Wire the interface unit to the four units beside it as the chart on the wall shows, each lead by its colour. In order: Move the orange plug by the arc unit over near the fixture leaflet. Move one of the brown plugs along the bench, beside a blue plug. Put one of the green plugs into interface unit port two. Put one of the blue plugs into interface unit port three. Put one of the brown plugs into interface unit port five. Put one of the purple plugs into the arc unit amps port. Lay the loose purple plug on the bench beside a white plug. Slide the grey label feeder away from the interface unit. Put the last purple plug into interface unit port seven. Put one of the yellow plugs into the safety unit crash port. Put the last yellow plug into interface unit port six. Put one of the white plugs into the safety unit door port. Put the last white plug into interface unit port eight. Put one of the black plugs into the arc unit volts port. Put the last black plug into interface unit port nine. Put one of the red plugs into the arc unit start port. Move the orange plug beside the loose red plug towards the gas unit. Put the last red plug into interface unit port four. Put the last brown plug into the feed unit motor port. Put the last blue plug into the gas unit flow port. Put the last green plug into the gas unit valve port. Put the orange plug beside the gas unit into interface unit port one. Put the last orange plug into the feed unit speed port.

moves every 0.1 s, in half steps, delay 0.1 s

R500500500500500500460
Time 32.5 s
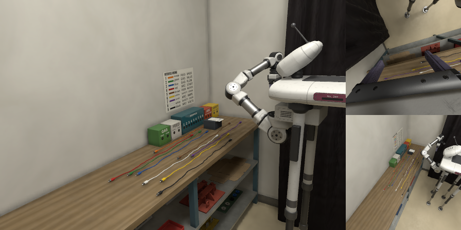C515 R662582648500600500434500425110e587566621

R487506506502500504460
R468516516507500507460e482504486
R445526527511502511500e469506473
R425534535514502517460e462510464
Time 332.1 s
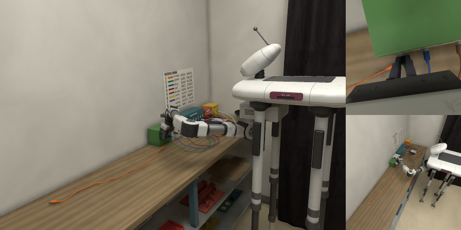C515 R475653662468591525562500579013e515602560

hold
hold
hold
hold
R500500500500498502500
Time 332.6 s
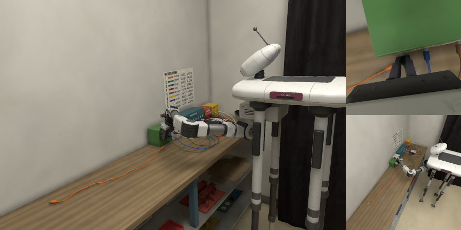C515 R475653662467591525562500579013e516603559

R502500498
hold
hold
R500500500
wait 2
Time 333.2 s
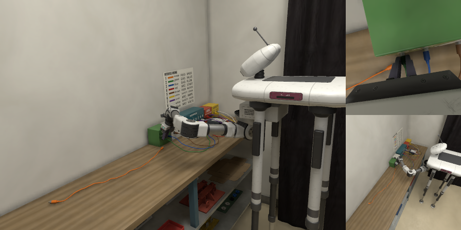C515 R475653662466591525561501579013e516602559

hold
R500500500500500500515
R500500500500500500512
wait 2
R504492498
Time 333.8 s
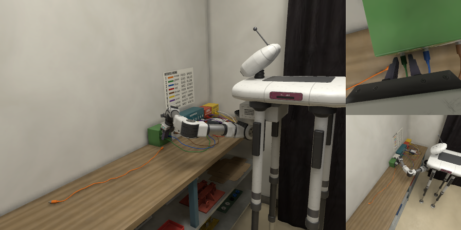C515 R475653662466591525561501579025e516602559

R509470491
R512456484500506500500
R508456481500516500500
R501466478500526500500
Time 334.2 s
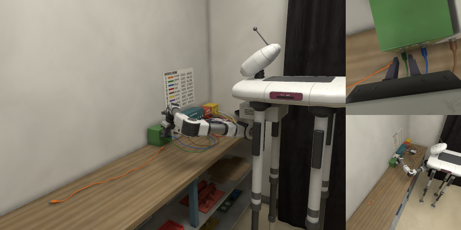C515 R477646660467591526564501577025e517600557

R497476478500534500500
R495484476500536500500
R493490477500536500500
R491494477500536500500
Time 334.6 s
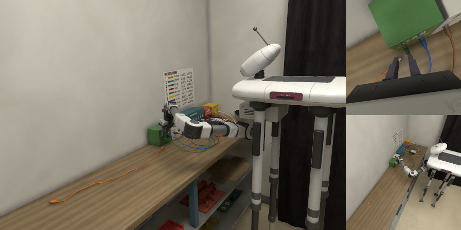C515 R476641655474591533580501560025e519601551

R491496477500536500500
R491498477500536500500
R490498479500536500500
R489502477500536500500
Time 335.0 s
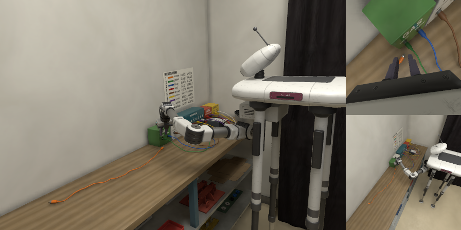C515 R474641650484591539593501536025e520606547

R489504477500536500500
R490504479500536498500
R490504479500536498500
R492508481500536500500
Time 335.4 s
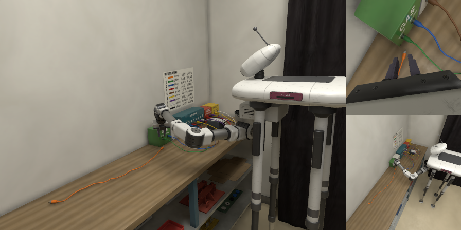C515 R472641646495591542599500510025e520611546

R492514481500536500500
R492518483500536500500
R492522485500536500500
R495524489500534500500
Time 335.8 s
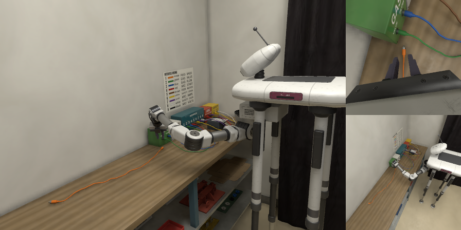C515 R470644642507591542599500484025e519615547

R497526494500528500500
R498526498500518500500
R498522498500508500500
R500516498
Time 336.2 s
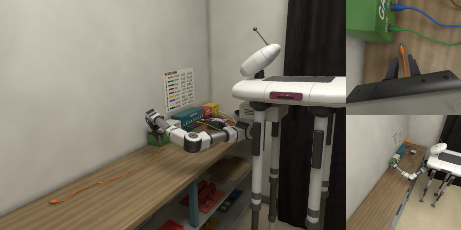C515 R469650640514591540594500466025e518619550

R500510500
hold
R500502500
hold
hold
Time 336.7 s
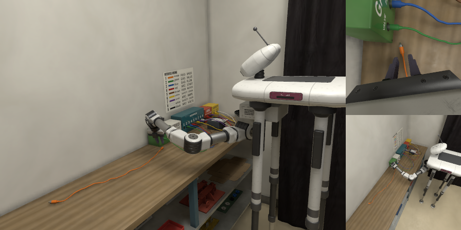C515 R469652640514591540594500466025e518620550

R501510512
R505522526
R506536536498502500500
R506546536
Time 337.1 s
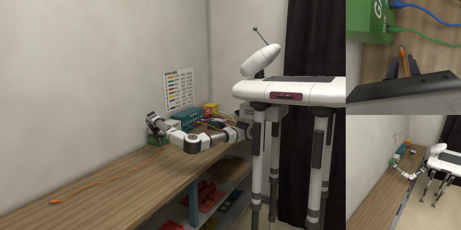C515 R470655644514591540594500466025e517621551

R503546524
R501540512
R500528504
R500518502
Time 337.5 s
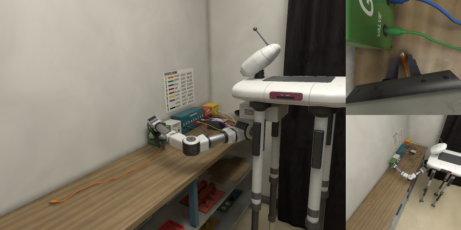C515 R471664648514591539594500465025e516625554

R500510500
R502506498
hold
R500502500
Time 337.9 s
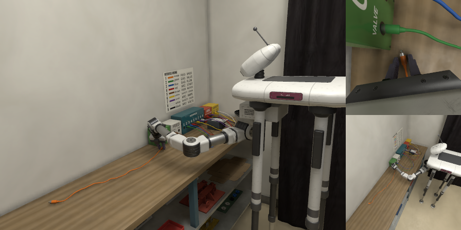C515 R471666648514591539594500465025e516626554

hold
hold
R500502500500500500475
hold
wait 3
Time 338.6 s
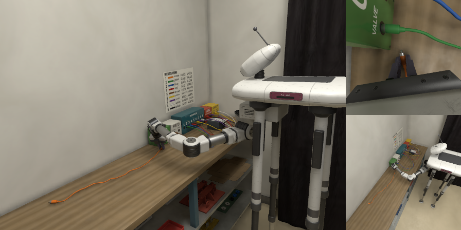C515 R471666648514591539594500465014e517626553

hold
R502488500
R506466497
R509438495500494500500
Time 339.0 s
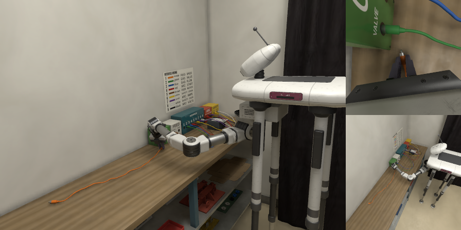C515 R471663648514591539594500465013e517625553

R511416495500484500500
R520406498500474500500
R533404504502468500500
R547422521502466500500
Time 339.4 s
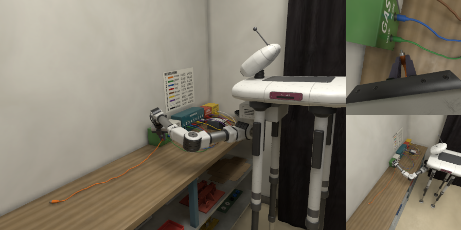C515 R475646647508591541598500479013e518618551

R561448539500464500500
R567474557500464500500
R566490567500464498500
R563498571502464498500
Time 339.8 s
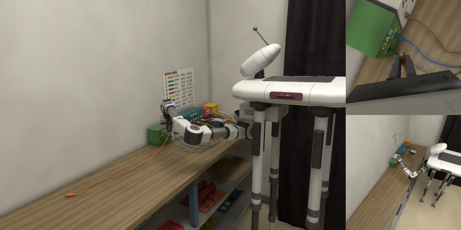C515 R487637656497591542600501505013e519608549

R559502572502464500500
R557504572500464500500
R555506572500464500500e485464562
R555506574500464500500
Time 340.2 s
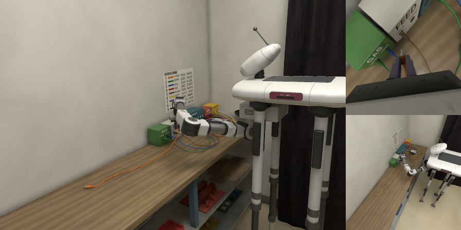C515 R500637672487591540595500531013e517599557

R557506574502462500500
R559506576502462500500
R559506578500464500500e495466599
R558508580500464500500e491496612
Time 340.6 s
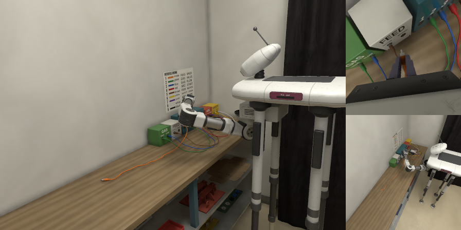C515 R512639688476590535583500556013e515591574

R558512580500464500500e495504615
R549526577500468500500e505500612
R535544573500472500500e510504602
R513556557502478500500e507518576
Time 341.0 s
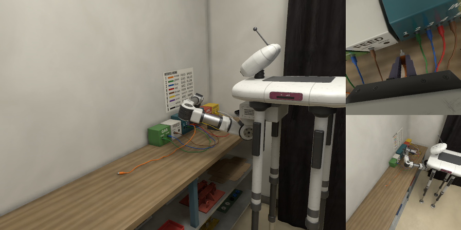C515 R523643704468591528567500574013e514589598

R492556537
R480542520
R481522512
R489508507
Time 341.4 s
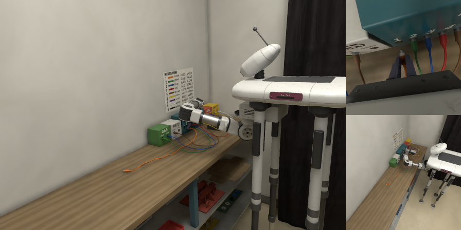C515 R522653712467591526562500579013e515594609

R494502503
hold
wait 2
R498500502
R493500505
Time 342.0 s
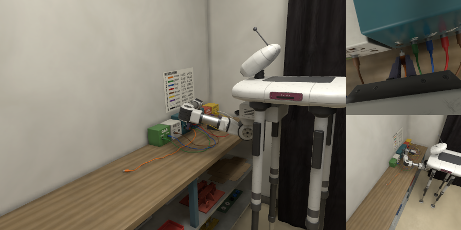C515 R521654712467590527562500579013e514595610

R491500505
R491500505
R491500507498500502500
R491500507
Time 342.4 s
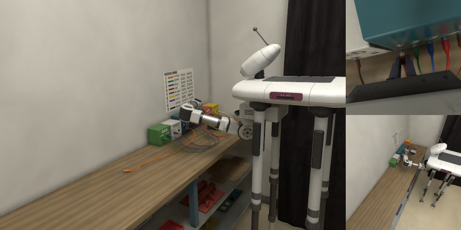C515 R519654713467591526562500579013e514595610

R491500507
R491498507
R489498509502498500500
R487500510
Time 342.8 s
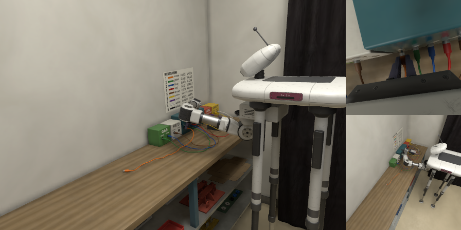C515 R517654715466591525562501579013e515595612

R485500512502500502500
R483500512
R485500512
R500500500500500500500
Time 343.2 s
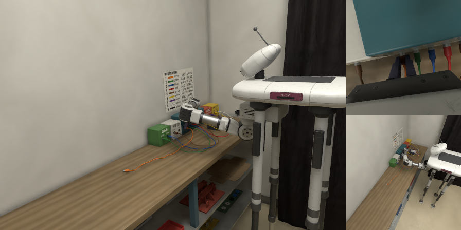C515 R516654716467591525561501579013e515596613

R500500500502500502500
hold
hold
R498500502
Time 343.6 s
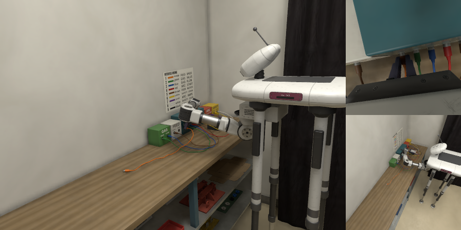C515 R516654716466591525561501579013e515596612

hold
hold
R500500500502500502500
R502500498
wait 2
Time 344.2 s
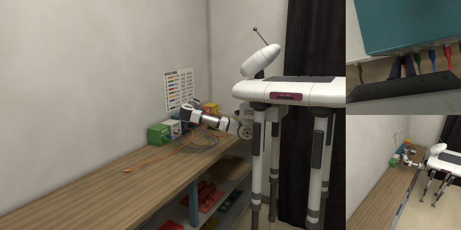C515 R516654716466590526561500579013e515596612

R502500500498500498514
R502500500498500498513
R502500498500500500500
hold
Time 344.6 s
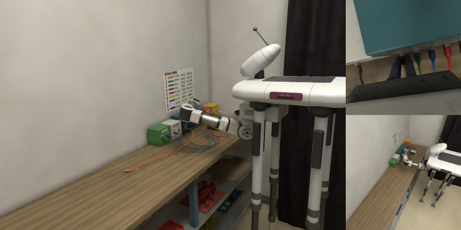C515 R516654716466591526561501579013e515596612

R500498500
hold
R502492500
R505472493
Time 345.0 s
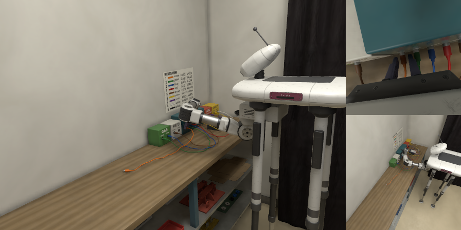C515 R517654715466590526562500579026e515595612

R504452481
R493442455500496500500
R476446430500492500500
R460466412500488500500
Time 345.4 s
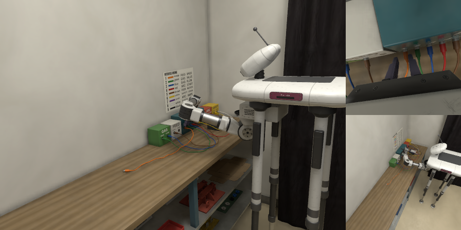C515 R517645711465590526561500579026e515591607

R447486405498488500500
R443498404498488498500
R441500404500488498500
R441500404500486500500
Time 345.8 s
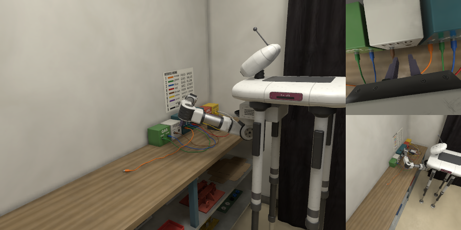C515 R505640689464590522553500585026e514588583

R440500402498486500500
R442500402498486500500
R443500404500486500500
R441500404500486500500
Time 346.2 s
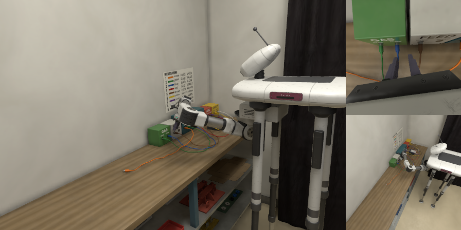C515 R494640671462590519545501589026e517589569

R440500402500484500500
R440500402498484500500
R443500404498486500500
R443500404500486500500
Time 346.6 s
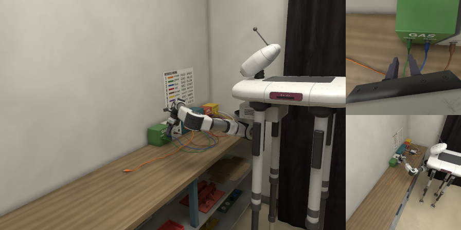C515 R481640650460590514535501594026e522591552

R441500404500484500500
R440500402500484500500
R443500404500486500500
R443500404500486500500
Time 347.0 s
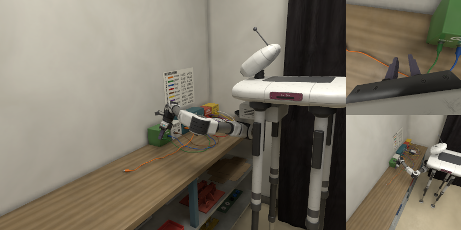C515 R468640630459591510525500597026e528593540

R441500404498484500500
R440500402498484500500
R442500402500486500500
R443500404500486500500
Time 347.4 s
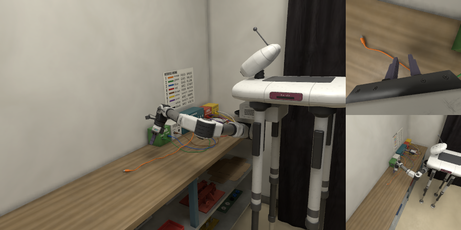C515 R454640606458591505512501599026e534596531

R443500404500486500500
R443500404500488500500
R443502404500488500500
R443510406498488502500
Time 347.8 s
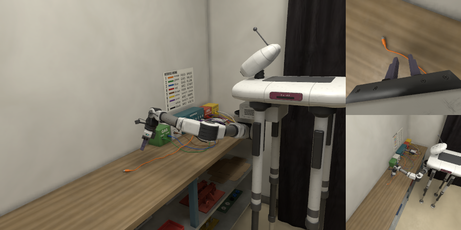C515 R443640588458591501504500600026e536597528

R448524415498488502500
R463540440500492500500
R478546466500494500500
R490536487
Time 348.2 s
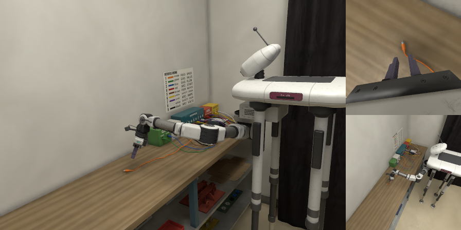C515 R433645571458591498496501600026e536601528

R498522498
R500510500
R500506500
hold
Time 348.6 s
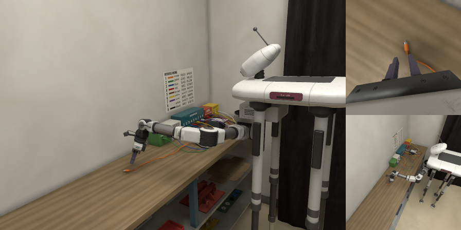C515 R432651569458591497495501600026e535604527

R500500502
hold
hold
R486510504500502500500
R473522507500504500500
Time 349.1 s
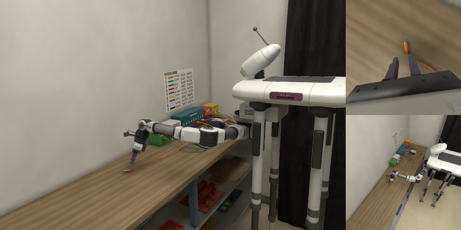C515 R431651570458591497495501600026e535605528

R461540511500508500500
R459548513500508502500
R469548510500506502500
R484542504
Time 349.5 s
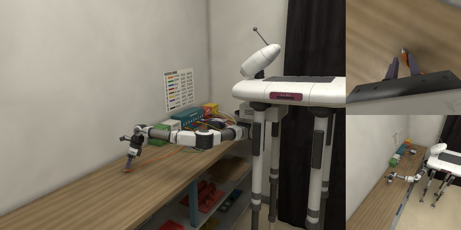C515 R423659572458591499500501600026e530609532

R494530501
R500522500
R500512500
R500506500
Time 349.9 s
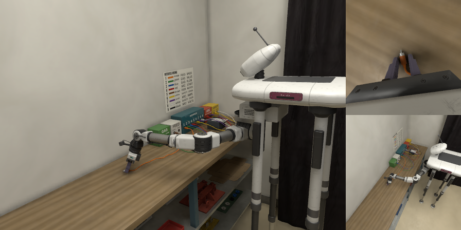C515 R422666572458591500501501600026e529613533

hold
hold
R500502498500500500474
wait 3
R500502500
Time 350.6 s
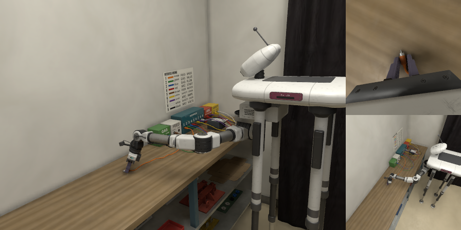C515 R422666572457590500501501600014e529613533

hold
R502490498
R504466496
R510434497500502500500
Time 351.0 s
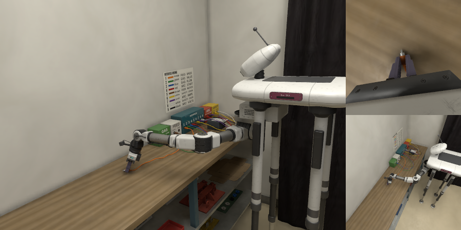C515 R423664572457590500501501600013e529613532

R518412502500506498500
R530406513500508500500e515462490
R546412529500510500500
R560430545500510500500
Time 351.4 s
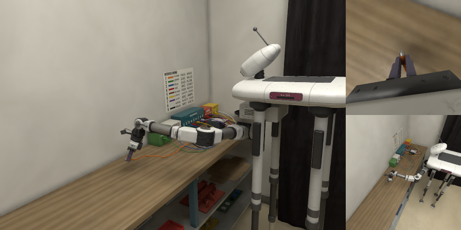C515 R427646573457590501505501600013e532605531

R570452562500510498500
R575470572502510498500
R577476576502510498500
R579480575500512498500
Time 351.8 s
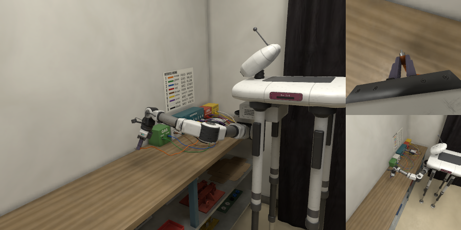C515 R442636586458590505512500599013e537598528

R579482577500512498500
R577484578500512498500
R577482578502512500500
R577480578502512500500
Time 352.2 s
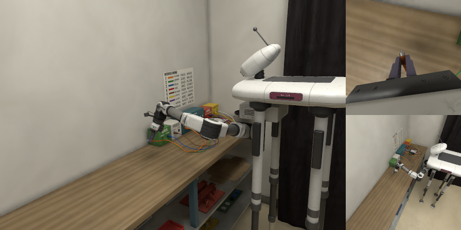C515 R459632602458591508521501598013e539594527

R577480578500512500500
R578484580500514498500
R578486582500514498500
R574488582502512498500
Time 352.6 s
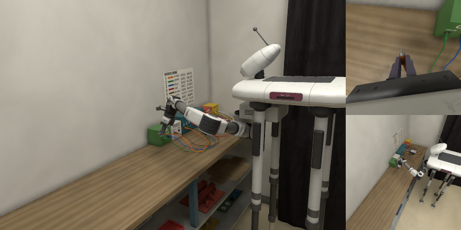C515 R476628619459591512530501595013e538589530

R572492584502512500500e466502538
R570496585500512500500e453518546
R566498585500512500500e456506555
R566498587500512500500
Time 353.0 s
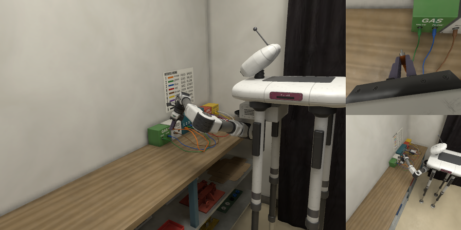C515 R491627637461591516538500592013e532588538

R569500589500514498500e460498569
R567500589500512498500e453512578
R567502589502512500500e459506581
R567500589502512500500
